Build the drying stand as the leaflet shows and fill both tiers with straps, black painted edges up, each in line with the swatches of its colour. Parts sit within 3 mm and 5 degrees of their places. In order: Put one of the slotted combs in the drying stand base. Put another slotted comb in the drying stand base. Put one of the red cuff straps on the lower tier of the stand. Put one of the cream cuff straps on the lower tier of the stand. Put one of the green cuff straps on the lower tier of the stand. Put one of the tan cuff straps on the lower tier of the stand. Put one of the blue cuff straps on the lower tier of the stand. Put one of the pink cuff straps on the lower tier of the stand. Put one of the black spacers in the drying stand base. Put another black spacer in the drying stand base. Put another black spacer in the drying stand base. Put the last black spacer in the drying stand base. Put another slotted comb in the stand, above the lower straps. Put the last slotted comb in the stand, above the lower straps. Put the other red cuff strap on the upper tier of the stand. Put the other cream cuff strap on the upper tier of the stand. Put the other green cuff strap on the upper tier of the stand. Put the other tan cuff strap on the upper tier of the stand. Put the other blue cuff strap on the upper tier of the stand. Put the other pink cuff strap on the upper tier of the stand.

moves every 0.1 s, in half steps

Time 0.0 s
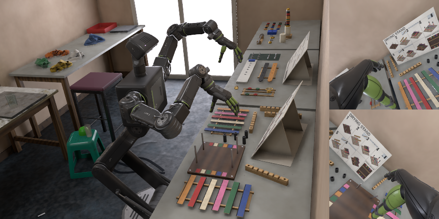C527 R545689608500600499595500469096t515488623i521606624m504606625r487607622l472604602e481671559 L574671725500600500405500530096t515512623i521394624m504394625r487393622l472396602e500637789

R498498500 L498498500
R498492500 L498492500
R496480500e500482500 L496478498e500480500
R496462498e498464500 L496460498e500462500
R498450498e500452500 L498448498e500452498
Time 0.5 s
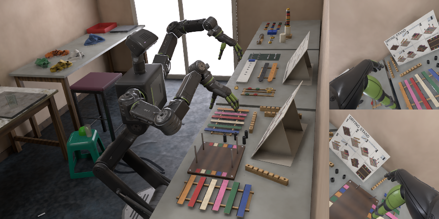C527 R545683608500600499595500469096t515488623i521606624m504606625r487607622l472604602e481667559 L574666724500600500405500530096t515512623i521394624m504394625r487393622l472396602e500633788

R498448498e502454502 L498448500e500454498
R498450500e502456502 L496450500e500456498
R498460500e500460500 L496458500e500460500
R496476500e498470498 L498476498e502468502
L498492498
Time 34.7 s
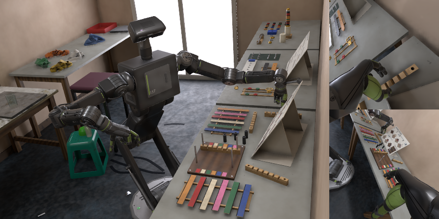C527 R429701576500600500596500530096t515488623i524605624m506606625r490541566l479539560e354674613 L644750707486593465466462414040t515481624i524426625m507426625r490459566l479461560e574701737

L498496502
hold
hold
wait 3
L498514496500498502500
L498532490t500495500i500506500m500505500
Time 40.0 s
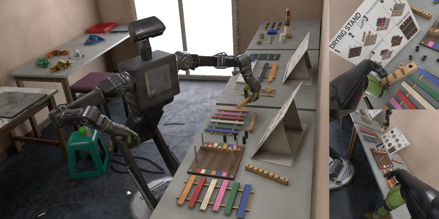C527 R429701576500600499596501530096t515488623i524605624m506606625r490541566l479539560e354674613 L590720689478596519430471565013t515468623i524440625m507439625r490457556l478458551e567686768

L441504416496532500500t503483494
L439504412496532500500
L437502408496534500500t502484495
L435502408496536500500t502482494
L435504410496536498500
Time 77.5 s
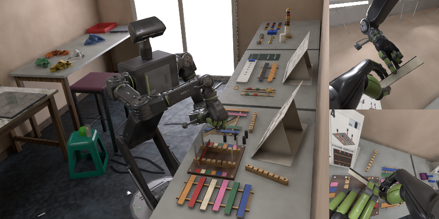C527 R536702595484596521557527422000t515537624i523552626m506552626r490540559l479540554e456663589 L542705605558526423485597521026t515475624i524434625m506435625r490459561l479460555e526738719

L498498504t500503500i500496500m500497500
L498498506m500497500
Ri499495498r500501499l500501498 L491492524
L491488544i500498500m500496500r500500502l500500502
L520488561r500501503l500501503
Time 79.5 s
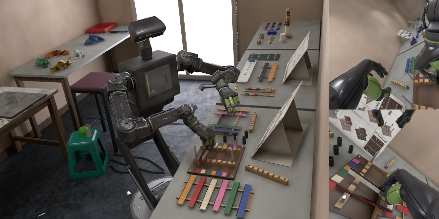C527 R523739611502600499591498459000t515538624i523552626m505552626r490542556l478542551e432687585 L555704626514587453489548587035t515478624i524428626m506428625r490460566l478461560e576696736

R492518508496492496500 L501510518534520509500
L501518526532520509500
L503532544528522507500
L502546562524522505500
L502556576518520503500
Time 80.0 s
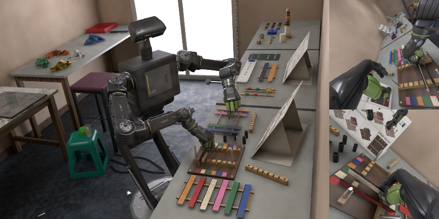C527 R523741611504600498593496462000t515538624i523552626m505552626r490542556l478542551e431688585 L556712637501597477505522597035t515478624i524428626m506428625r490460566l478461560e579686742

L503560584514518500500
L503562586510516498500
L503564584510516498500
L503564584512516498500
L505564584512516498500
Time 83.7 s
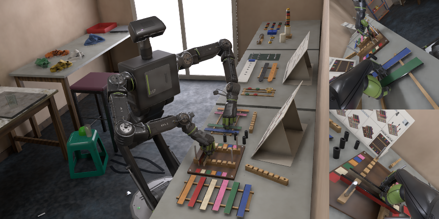C527 R523747612506600496593493464000t514538624i524552625m505552626r490543556l478542551e430691586 L560758689500600500540500592025t515473624i524434626m506433625r490460564l479461558e570665770

L498498500t500495499i500503499r500500497l500500498
hold
hold
Rt500506498i500498499m500497498
R498498500t500499500i500499500m500499500
R498496500t500498500i500502500m500502500
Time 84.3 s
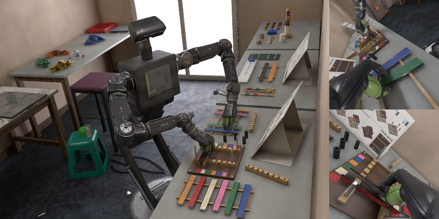C527 R523747612506600496593493464002t514536624i524553626m506552626r490543556l478542551e430691586 L560758689500600500540500592025t515473624i524434625m506433626r490460561l479461556e570665770

R498494500t500496500i500504500m500504500 L498494500
R498490500 L498478502
R498486500t500499500i500505500m500505500r500500501l500500501 L498460498
R498476500t500501500m500504500r500500503l500499504 L507444476504492500500
R498468500t501497500i500507500m500508500r500497505l501497504 L514438452506480500500
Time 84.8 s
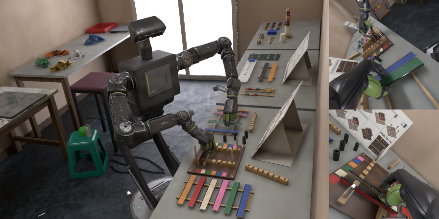C527 R523743612506600496593493464010t514534624i524559625m506559626r490542558l478541553e430690586 L561749686500600502536498593025t515473624i524434625m506433626r490460561l479461556e570662771

R498460502498504498500t501496500i500506500r500498506l500499504 L522442433510472500500
R502452508496508494500m501504500r500499503l500500502 L527446419512468502500
R507442516492514488500r500500502l500500502 L531448413512464502500
R509436522489520482500r500500502e532496505 L529448413512464500500e526568429
R509432526485524480500l501500502e542498507 L525448415512464500500
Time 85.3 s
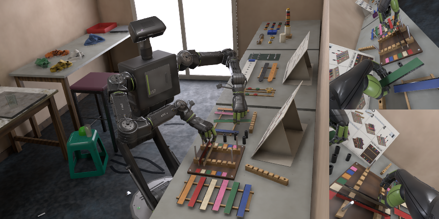C527 R525729615516598488587480454019t515530624i524564625m507564626r490540563l478539557e434688585 L569735664496599512506488599025t515473624i524434625m506433626r490460561l479461556e575677759

R509432528485526478500r500500502e552500514 L519446417512464500500
R511432528485526478500r500500502l501500502 L511446416512466500500
R513436526485526480500r500500502 L505446418512466500500
R515440522483524477500 L497444420512466500500
R515446520481520477500l500500501 L491442420512466500500
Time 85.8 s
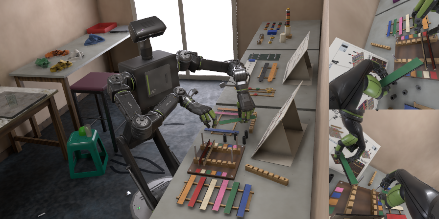C527 R530712621531590468567456441019t515530624i524564625m507564626r490540566l479539559e449688591 L572721642489597521475477594025t515473624i524434625m506433626r490460561l479461556e580686731

R517456517479518477500e555490522 L480440421512466500500t501495499m500503499r500499499l500499499
R520464511477516475500e551488524 L472440423512466500500
R522470507475512475500 L468440425512466498500
R524478505475510475500 L468444429512468500500
R524484501475508475500 L474454445508474500500
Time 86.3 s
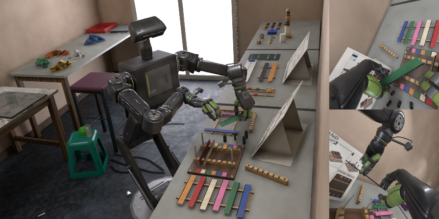C527 R537703622544572446547430446019t515530624i524564625m507564626r490540566l479539560e462686597 L565706622480594527448467579025t515473624i524434625m507433625r490459560l478460555e578681699

R524490497473506477500e519508519 L481468463506482500500e488466448
R526494497471504477500e513520518 L489482482e495474476
R526496497471504477500e507530518
R524496495473504477500e505532520
R524496495475502479500e503530518
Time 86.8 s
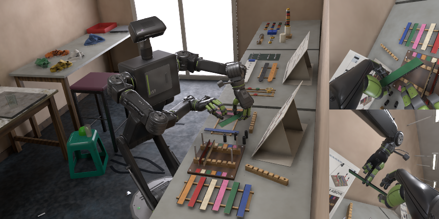C527 R545701620554545429528411465019t515530624i524564625m507564626r490540566l479539560e466691603 L564703618479594528444465575025t515473624i524434625m507433625r490459560l478460555e576676693

R518496495479502483500e502524514
R510498496486502488500e500520512
R504498500492500492500
R498498500
hold
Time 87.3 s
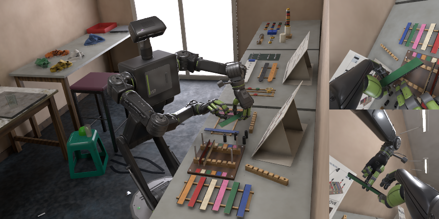C527 R548701619557533425521406474019t515530624i524564625m507564626r490540566l479539560e466695605 L564703618479594528444465575025t515473624i524434625m507433625r490459560l478460555e576676693

hold
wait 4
R496498498
hold
hold
hold
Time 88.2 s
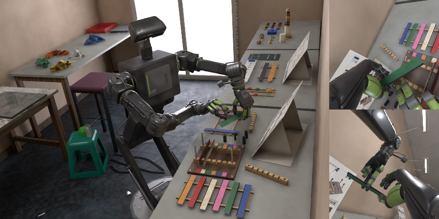C527 R548701619557534425521406474019t515530624i524564625m507564626r490540566l479539560e466695605 L564703618479594528444465575025t515473624i524434625m507433625r490459560l478460555e576676693

R508500492502504500500e500514508
R519504481502508502500t500504500i500495500m500494500e499526516
R519506477e494530514
R515508478500502500500t500504500i500495500m500494500e490528510
R506504486t500504500i500495500m500494500e492518506 L496496500
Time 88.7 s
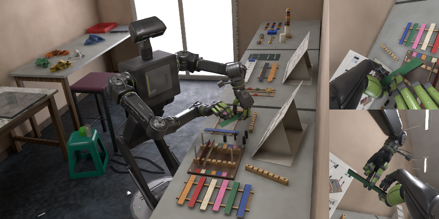C527 R552703614553535423521406472009t515534624i524559625m507558626r490540566l479539560e464701608 L564703618479594528444465575025t515473624i524434625m507433625r490459560l478460555e576676693

R500500494i500495500m500494500
Rt500504500i500495500m500494499
Rt500504500i500494500
Rt500501500i500499500m500498500
Rt500505498i499498498m499497498r500500499l500500499
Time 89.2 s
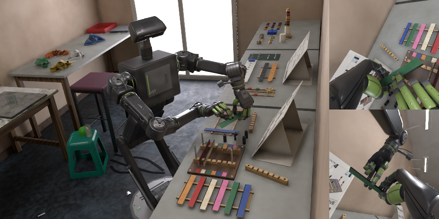C527 R552703614553535423521406472002t515536625i524553626m507553626r490540566l479539560e464702608 L564703618479594528444465575025t515473624i524434625m507433625r490459560l478460555e576676693

Rt501509496i498497497m499495497r500500497l500500497
Rt501511496i499496498m499494497l501500497
Rr500500497
Rr500500497l501501498
Rl501500498
Rr500500497l500500498
Rl500500498
Rr500501497l500500498
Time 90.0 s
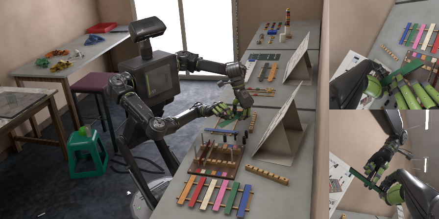C527 R552703614553535423521406472000t515537624i524553625m506552625r490540559l479540554e464702608 L563703618479594528444465575025t515473624i524434625m507433625r490459560l478460555e576676693

R496498502
R496496502t500510497r500501498l500501498
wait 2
Rr499501499l500501499
hold
Lt500497500i500501500m500501500
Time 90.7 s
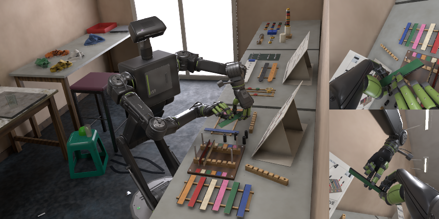C527 R552702614553535423521406472000t515537624i524553625m506552625r490542556l478542551e464702608 L563703618479594528444465575025t515473624i524434625m507433625r490459560l478460555e576676693

Rr500501499 L498496500t501500500i500500501m500501500
Lt500502500i500498500m500498500
L498496500t500504500i500496500m500496500
L502486498t500504500i500495500m500495500
L510468496i500497500
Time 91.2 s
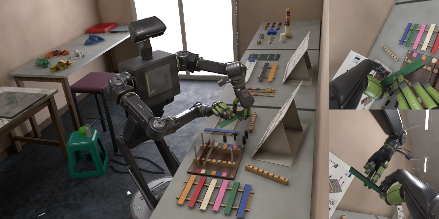C527 R552702614553535423521406472000t515538624i524553625m506552625r490543556l478542551e464702608 L564701618479594528444465575034t515478625i524429626m507429626r490459560l478460555e576676692

R494502500504500502500 L530460509i500498500r500500502l500500501e512462512
R490508500510500506500e484522503 L557470532l500500502e523466541
R486516500516498512500e476530503 L570486556498502500500e526488563
R482522497521496517500 L566502572496506500500r500500502l500500502e526506577
R478526493527496519500 L547516584494514498500
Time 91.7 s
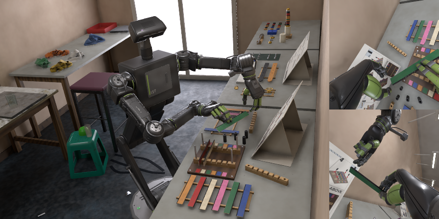C527 R549707613550550430531414460000t515538624i524553625m506552625r490543556l478542551e460706608 L580697630480594526446467578036t515479625i524428626m507428626r490459563l478460557e581671705

R476528493529496521500 L525530591494520498500t500499500r500500502
R476530493527496523500 L507540594494524498500r500500502l500500501
R476530493527496523500 L499544594492524498500
R476530491527494523500e476502485 L497546592490524500500r500501501
R476530493527492523500e475498483 L497548594492526500500r500501501l501501501
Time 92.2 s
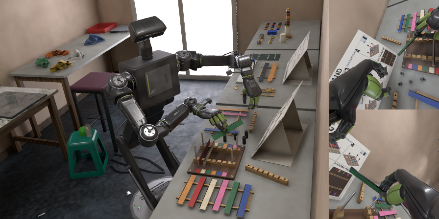C527 R543717612539576448549435442000t515538624i524553625m506552625r490543556l478542551e453708605 L582709655487597523465474590035t515478625i524428626m507428626r490460566l478460559e582676736

R476532491525490523500e473498483 L497546594492526500500
R476532491525488523500 L497546592492524500500
R476532491523484523500 L495546592492524500500
R476532493521482523500 L495546592492526500500
R478534493519480523500 L497546592490526500500
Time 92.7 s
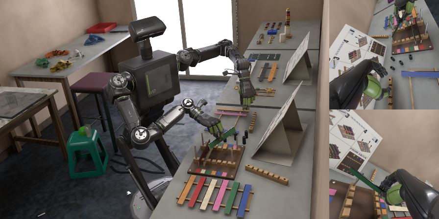C527 R537727611526592471569461439000t515538624i524553625m506552625r490543556l478542551e444708600 L582723681493598518487482597035t515478625i524428626m507428626r490460566l479461559e572664767

R478534491519478523500 L499546594490526500500
R478532491517476521500 L499546592490524498500e450438554
R478532493517476521500 L497548592490524498500
R478532493515476520500e477480479 L497546592490526500500
R480530493515476520500 L499546594492526498500
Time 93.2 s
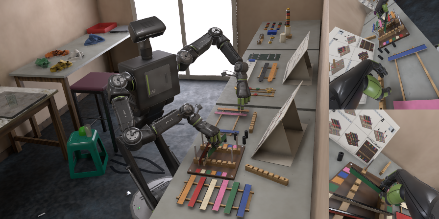C527 R531737609510599490587486452000t515538624i524553625m506552625r490543556l478542551e436704594 L581736706497599510510490599035t515478625i524428626m507428626r490460566l479461559e559648782

R482526493513478516500 L499546592492526498500
R486518496510484512500 L499546592490528498500
R490510498506490506500 L497546592490528498500
R494502500504496502500 L497546590492526498500
L498538576494522498500
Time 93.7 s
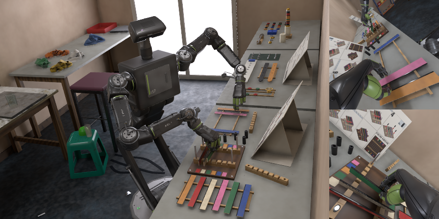C527 R529741609503600498592496461000t515538624i524553625m506552625r490543556l478542551e433702592 L581749730500600502532498595035t515478625i524428626m507428626r490460566l479461559e552649788

L498528558494518500500
L499516536496512500500
L498506514
hold
R498500500
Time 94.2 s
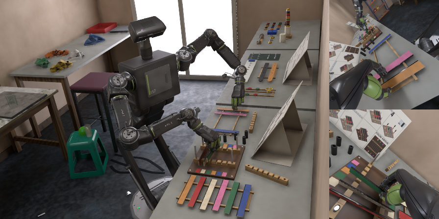C527 R529741609503600498592496461000t515538624i524553625m506552625r490543556l478542551e433702592 L581752737501600500539500592035t515478625i524428626m507428626r490460566l479461559e551651789

hold
hold
hold
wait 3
R498504500498494500500 L500512502502500500500
R500510500498490500500 L502524506
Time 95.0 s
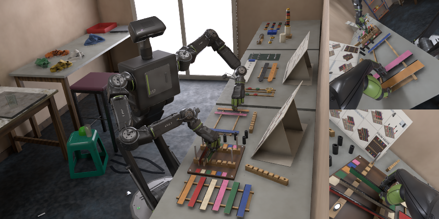C527 R529742609503600497593496464000t515538624i524553625m506552625r490543556l478542551e433702592 L581754737500600501539499592035t515478625i524428626m507428626r490460566l479461559e552652789

R500512500498490498500 L502526504
R498510500498492498500 L498520502t500494500i500507500m500506500
R496512500
R498514502500498500500 L498500500t500494500i500507500m500506500
R498516502 Lt500500499i500503500m500506500
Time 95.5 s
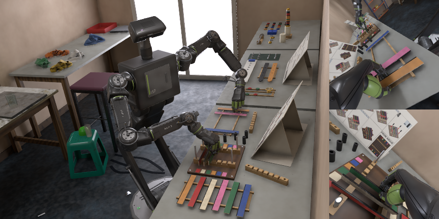C527 R529746609504600496595495468000t515538624i524553625m506552625r490543556l478542551e432703592 L581758738501600501539499592026t515474625i524434626m507434626r490460566l479461559e554654787

R498514500 Lt500494499i499504499m500502499r500500499
R498508500 Lr500500497l500500498
R498502500 Lt500492499i499504499m499501499
Li500503499r500500497l500500497
hold
hold
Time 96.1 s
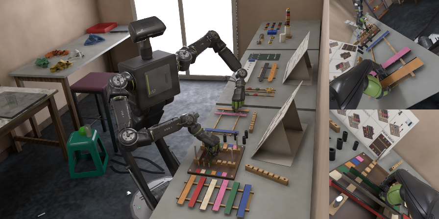C527 R529748609504600496595495468000t515538624i524553625m506552625r490543556l478542551e432704593 L581758738501600501539499592025t515474625i524435626m506434626r491460562l479461556e554654787

Li499504499r499499499l500499499
hold
Rt499510496i499498499m500494496
hold
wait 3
R500498498
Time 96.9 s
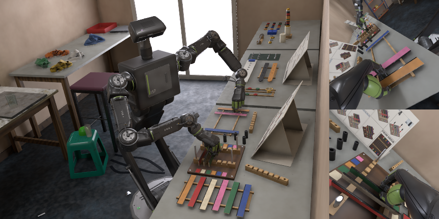C527 R529748609504600496595495468000t515538623i523554625m507552625r490543556l478542551e432704593 L581758738501600501539499592025t515474625i524435626m506434626r490459561l478460555e554654787

hold
hold
hold
Rt500505499i500498500m499497499 L498478500
R498496500t500501500i500500501m500499500 L496458496
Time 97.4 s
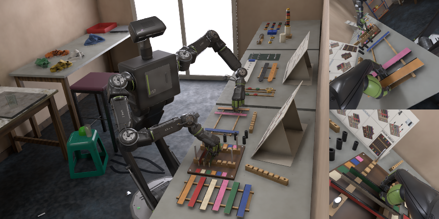C527 R529748609504600496595495468001t515538624i524554625m507552625r490543556l478542551e432704593 L582755737501600501539499592025t515474625i524435626m506434626r490459561l478460555e553653788

Rt500498500i500502500m500502500 L491446474498496500500
R498494500i500503499m500502499 L488444448496492502500
R498492500t500499499i500502499 L484450425494490502500
R498486500t500499500m500501500 L483456411492488502500
R498478500i500502500m500504500r500499502l500499501 L481460405490486502500
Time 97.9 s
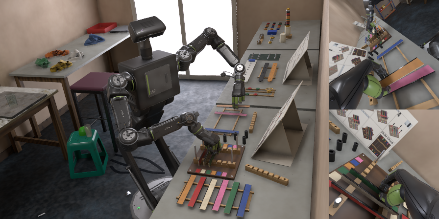C527 R529746609504600496595495468005t515535623i524556625m507555625r490543556l478542551e432704593 L579742719500600496531504595025t515474625i524435626m506434626r490459561l478460555e551649789

R500468498t500495501i500507501m500510501r500499504l500499504 L481460405490486502500
R504456498500504500500t500495501i500507501l500499503 L481460405490488502500
R510446500502508502500r500499506l501499505e528474493 L481460405490488502500
R526430501504518504500t500497500i500502500r500500504e554464496 L481462405492486502500
R542416499506528506500r500500503l500500503 L481462405492486502500
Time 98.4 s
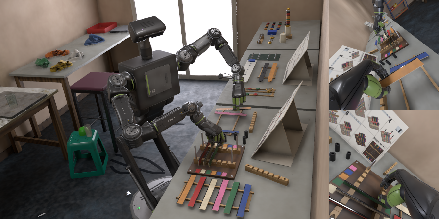C527 R533731609502600498591498459019t515530624i524564625m507564626r490541563l478540557e438698591 L574732693499599488519512597025t515474625i524435626m506434626r490459561l478460555e558650784

R550408500508534508500r500500502l500500502 L481460405490486502500
R552406500508536510500r500500502 L481460405490486502500
R550406500506534508500 L479460405490486502500
R548406500506534508500r500499501l501500501 L479460405490486502500
R546408499506534508500r500499501e579414529 L479458405488484502500
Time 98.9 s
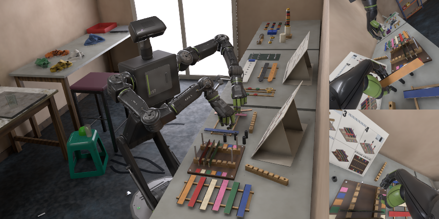C527 R548707609494600506573509432020t515529624i524564625m507564626r490541565l479540559e462683597 L570722667500598479507521597025t515474625i524435626m506434626r490459561l478460555e568658774

R544414501506532508500l500499501e565394526 L481460409484484499500
R536430499504524506500e549404526 L483466419478482495500
R524450499502518504500 L484472431472480493500
R510474500 L484478445468480491500
Rl501500500 L485480456466482489500
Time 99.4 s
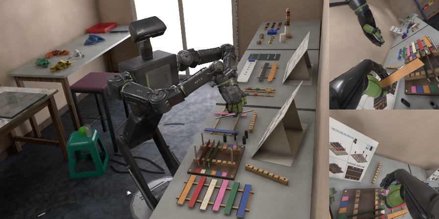C527 R555693609491599510560514421020t515529624i524564625m507564626r490540566l478539560e474664603 L567715647510590458493543590025t515474625i524435626m506434626r490459561l478460555e574671764

R496496500500500498500 L487482462466482489500
R496498500e498488498 L489484466466484491500e495562484
L491486468466484489500e489574484
L491488472468482489500e485578482
L491488472466482489500
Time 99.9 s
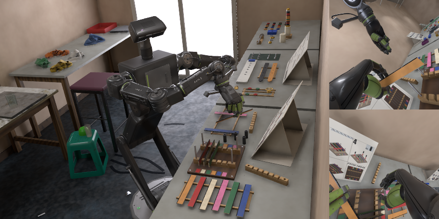C527 R555693609491599510560513421020t515529624i524564625m507564626r490540566l479539560e473663602 L565711637526572436486569571025t514474625i524435626m506434626r490459561l478460555e572687759

L491490472466484489500
L491490474468484487500
L491490474468484487500
L491490474468484487500
L491490474468484489500
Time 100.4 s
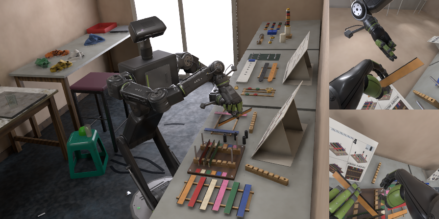C527 R555693609491599510560513421020t515529624i524564625m507564626r490540566l479539560e473663602 L564708629543547423486588546025t514474625i524435626m506434626r490459561l478460555e561712752

L491490474468484489500e435578460
L491492472466484489500e437568456
L491492472468484487500
L491492474470484489500
L493492480476488491500
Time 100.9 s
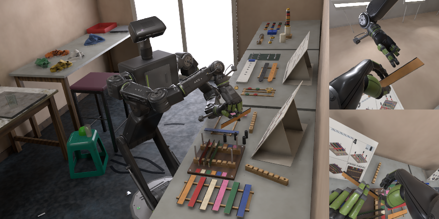C527 R555693609491599510560513421020t515529624i524564625m507564626r490540566l479539560e473663602 L563706621557520421490598518025t514474625i524435626m506434626r490459561l478460555e545729740

L492492486484492493500
L494494494492496496500
hold
hold
Lt502493498r500499499
hold
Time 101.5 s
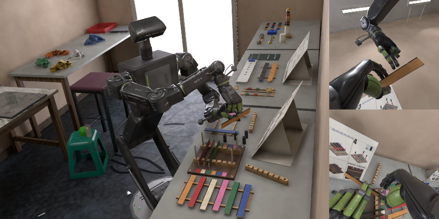C527 R555693609491599510560513421020t515529624i524564625m507564626r490540566l479539560e474663602 L562705620560515421492599512025t515474625i524435626m506434626r490459561l478460555e543731736

hold
hold
hold
hold
R500514504502500500500e500502500
R502530510504500498500t500504500i500495500m500494500e496500496
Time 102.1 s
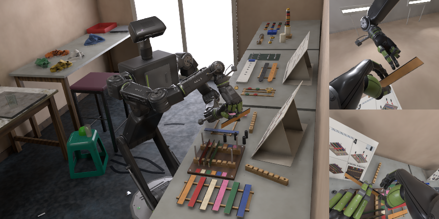C527 R555694609491599511560514421020t515529624i524564625m507564626r490540566l479539560e473663602 L562705620560515421492599512024t515474624i524435626m506434626r490458561l478460555e543731736

R500536510e494498494
R496530506i500495500m500494500e494498494
R496518502t500504501i500494500m500494500e498496496
Ri500495500m500494500
Rt500504500i500494500m500494500
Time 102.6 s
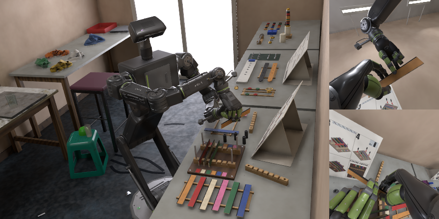C527 R556701611492599512560514421005t515535625i524556626m507555626r490540566l479539560e472662601 L562705620560515421492599512024t515474624i524435626m506434626r490458561l478460555e543731736

Rt500506500i500495500
hold
Rt500506498i499498499m499497498
Rt501510496i499496498m499494497r500500498l500500498
R496498502t501513495i498494497m499493496r500500497 Lt500494499m501503499
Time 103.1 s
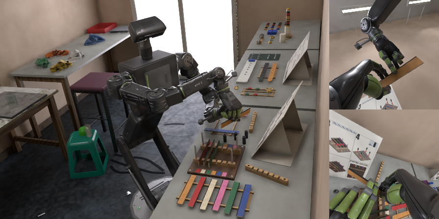C527 R556701611492599512560514421000t515537625i524553626m506552626r490540565l479539559e472662601 L562705620560515421492599512025t515474624i524435626m506434626r490458561l478460555e543731736

Rr500500497l501500497
Rt501512496r500500497
Ri499495498r500500497l501501497
Rr500500497
hold
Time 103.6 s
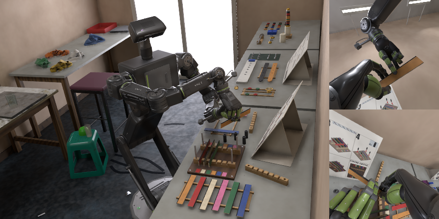C527 R556701611492599512560514421000t515538625i524552625m506552626r490540560l479540555e472662601 L562705620560515421492599512025t515474624i524435626m507434626r490458561l478460555e543731736

Rr500501497l500500498
hold
R496496500
Rr500501498l500501498
hold
hold
